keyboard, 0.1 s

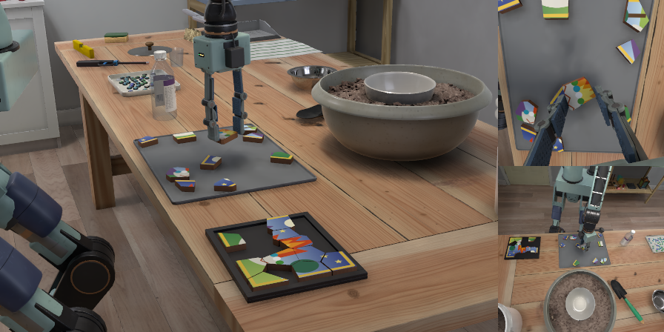R -59 437 1333, 1 100 1, 79 -1 61, 48. Base. Camera 510, -1 37 93, 100 3 0

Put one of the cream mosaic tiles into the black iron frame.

> d5 r1 s26 e1 x8
